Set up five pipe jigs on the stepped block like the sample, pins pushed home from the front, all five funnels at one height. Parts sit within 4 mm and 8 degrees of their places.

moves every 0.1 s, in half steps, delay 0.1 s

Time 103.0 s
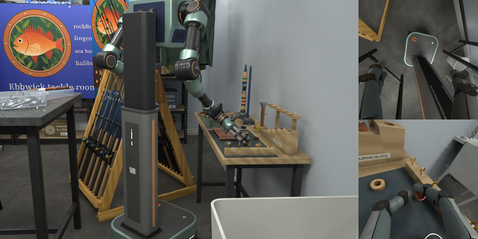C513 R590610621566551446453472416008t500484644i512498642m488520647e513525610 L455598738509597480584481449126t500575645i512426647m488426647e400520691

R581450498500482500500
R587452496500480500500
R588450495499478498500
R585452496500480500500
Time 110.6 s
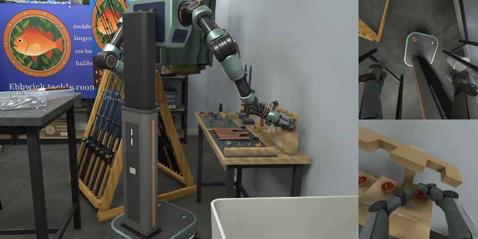C513 R639595619587548513532467411025t500478644i512513644m488527647e549501590 L455598738509597480584481449126t500575645i512426647m488426647e400520691

Rt500490502
R499500503t500490502i500504501m500497500
R499498503t500490502
R494498502
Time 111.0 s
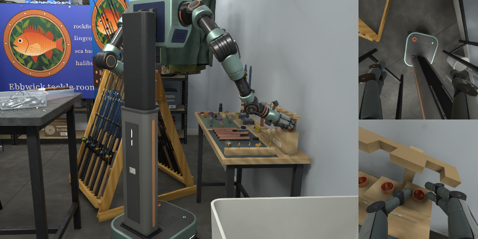C513 R639595619587548513532467411031t500475644i512522646m488525646e549501590 L455598738509597480584481449126t500575645i512426647m488426647e400520691

R490498502t500492502
R476496499
R456492498
R444494501501498504500t500497501
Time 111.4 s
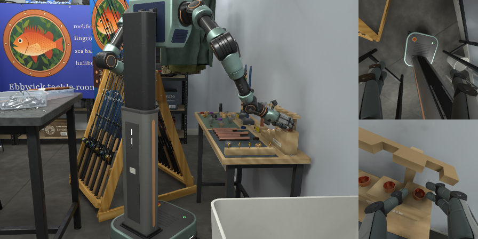C513 R635594619586549513532467411038t500469646i512523647m488524647e548498588 L455598738509597480584481449126t500575645i512426647m488426647e400520691

R445500509507494508500t500502500
R452512521512490515500t500508499
R466524533517488521500t500508499
R472532539519486527500
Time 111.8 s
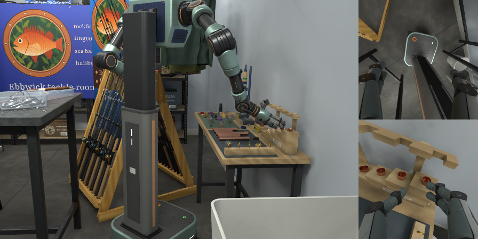C513 R625595621583553519537474411038t500469647i512523647m488524647e546495585 L455598737509597480584481449126t500575645i512426647m488426647e400520691

R476534542518486529500t500503499
R477532544516488530500
R479528549514488531500
R484522545512490530500
